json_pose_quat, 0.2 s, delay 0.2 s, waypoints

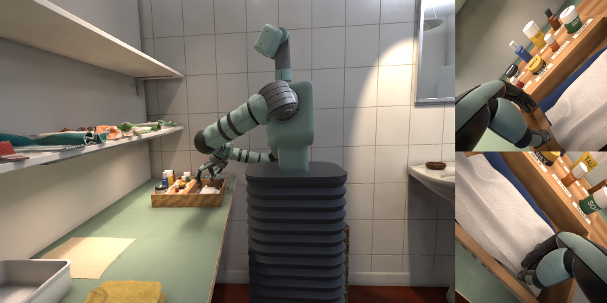R 342 -333 31, -34 -2 -94, 94 5 -34, 4, tips 13 31 105, 18 47 106, 4 47 105. L 374 -146 107, 0 0 -100, -100 -5 0, 40, tips 13 -13 104, 18 -66 105, 4 -66 105. Base. Camera 70 1153 438, 14 -98 -14, -99 -14 -4
{"right": {"position": [0.342, -0.333, 0.031], "rotation": [0.120, -0.678, -0.714, 0.127], "gripper": 0.004, "thumb": [0.013, 0.031, 0.105], "index": [0.018, 0.047, 0.106], "middle": [0.004, 0.047, 0.105]}, "left": {"position": [0.374, -0.146, 0.107], "rotation": [0.000, -0.723, 0.691, -0.001], "gripper": 0.040, "thumb": [0.013, -0.013, 0.104], "index": [0.018, -0.066, 0.105], "middle": [0.004, -0.066, 0.105]}, "base": [0.000, 0.000, 0.000]}

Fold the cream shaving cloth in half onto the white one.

{"right": {"position": [0.348, -0.333, 0.064], "rotation": [0.115, -0.679, -0.715, 0.122], "gripper": 0.009, "thumb": [0.013, 0.028, 0.105], "index": [0.018, 0.051, 0.106], "middle": [0.004, 0.051, 0.105]}, "left": {"position": [0.374, -0.146, 0.106], "rotation": [0.003, -0.723, 0.691, -0.001], "thumb": [0.013, -0.014, 0.104]}, "base": [0.000, -0.001, 0.000]}
